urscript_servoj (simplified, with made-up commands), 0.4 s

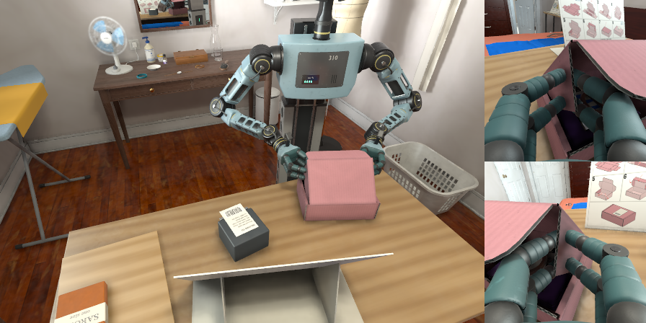R joints -12 41 -30 127 -33 -21 157, 478 -111 907, 89 43 -14, 42 -90 -10, 0, tips 19 -7 131, 19 7 130, -19 7 129, -19 -7 131. L joints -6 46 -36 126 -40 -24 168, 479 106 908, 89 -44 -13, -43 -90 10, 0, tips 19 8 130, 19 -6 130, -19 -6 130, -19 8 131. Torso joints 677. Base. Camera 1234 -330 1520, -80 1 -60, 2 100 -2
right: servoj([-0.2045, 0.7202, -0.5149, 2.2105, -0.5710, -0.3628, 2.7373])
right: rq_move(255)
right: set_thumb([0.019, -0.007, 0.131])
right: set_index([0.019, 0.007, 0.130])
right: set_middle([-0.019, 0.007, 0.129])
right: set_ring([-0.019, -0.007, 0.131])
left: servoj([-0.1085, 0.8037, -0.6253, 2.2045, -0.6938, -0.4150, 2.9374])
left: rq_move(255)
left: set_thumb([0.019, 0.008, 0.130])
left: set_index([0.019, -0.006, 0.130])
left: set_middle([-0.019, -0.006, 0.130])
left: set_ring([-0.019, 0.008, 0.131])
set_torso([0.677])
set_base([0.000, 0.000, 0.0000])

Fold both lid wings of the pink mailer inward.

right: servoj([-0.3465, 0.5099, -0.3821, 2.1219, -0.7628, -0.1361, 2.6940])
right: set_thumb([0.019, 0.015, 0.118])
right: set_index([0.019, -0.022, 0.112])
right: set_middle([-0.019, -0.020, 0.112])
right: set_ring([-0.019, 0.023, 0.109])
left: servoj([-0.2984, 0.5715, -0.4439, 2.1169, -0.9406, -0.1830, 2.9157])
left: set_thumb([0.019, -0.011, 0.120])
left: set_index([0.019, 0.020, 0.114])
left: set_middle([-0.019, 0.021, 0.113])
left: set_ring([-0.019, -0.023, 0.110])
set_base([0.000, 0.000, -0.0001])
